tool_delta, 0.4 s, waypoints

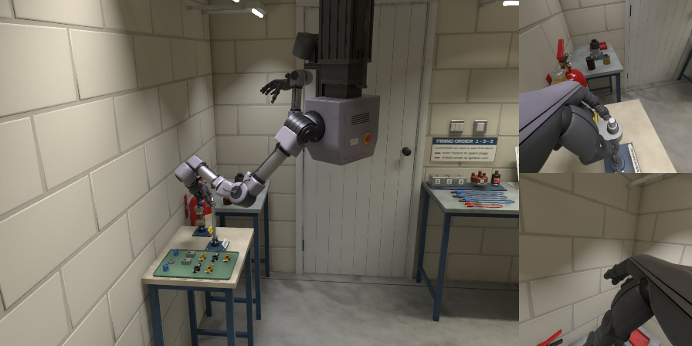R 39 222 2193, -67 74 0, -42 -38 82, 96, tips 15 -12 123, 26 105 124, 5 106 125, -16 106 122, -40 102 103. L -249 680 1821, 45 89 -5, 4 -8 -100, 14, tips 15 -26 124, 22 -66 125, 5 -45 63, -12 -43 56, -28 -40 51. Base. Camera 912, -1 28 96, 100 2 0

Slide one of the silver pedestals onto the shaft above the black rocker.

R500500500 L450491600501500499486t503484496i499515495m500501501r500500500l500501500 B500500500
